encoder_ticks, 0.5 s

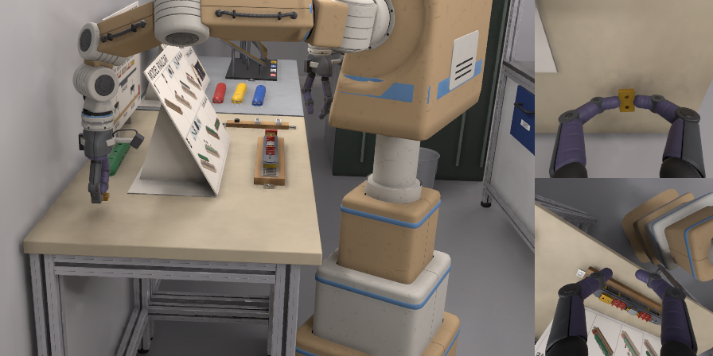R joints 109 11 -105 128 -70 7 56, 268 -119 110, 0 0 -100, -87 50 0, 33, tips 0 -25 146, 0 25 146. L joints 98 48 -125 65 -65 16 51, 434 491 28, 0 0 -100, -53 85 0, 16, tips 0 21 130, 0 -12 130. Torso joints 531. Base. Camera -473 1439 548, 46 -82 -34, -86 -50 4
3291,2171,853,3500,1251,2132,2680,33,0,-25,146,0,25,146,3164,2592,630,2786,1309,2231,2631,16,0,21,130,0,-12,130,531,0,0,2048

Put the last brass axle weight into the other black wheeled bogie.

3291,2172,852,3498,1251,2132,2677,33,0,-26,146,0,25,146,3292,2782,676,3304,1203,2076,2632,1,0,16,128,0,-5,127,531,0,0,2048
